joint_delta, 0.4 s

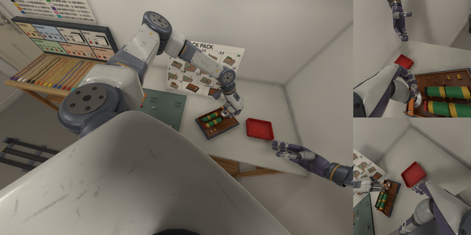R joints 50 60 -66 104 -79 47 -119, 489 -141 146, -35 84 -41, 80 4 -61, 96, tips 15 -12 123, 21 106 124, 4 106 125, -13 107 122, -28 104 102. L joints 88 40 -116 92 -63 33 134, 532 105 80, -2 0 -100, -20 98 0, 9, tips 15 -34 125, 24 -58 125, 6 -58 125, -10 -43 56, -22 -42 50. Torso joints 758. Base. Head 47 60. Camera 95 48 632, 33 36 -87, 74 -68 0

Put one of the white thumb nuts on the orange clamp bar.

R502501501502501502502500t500500500i500500500r500500500l500500500 L511466490472505485526491t501487496i499507498m500506497r500500500l500500500 T498 B500500500
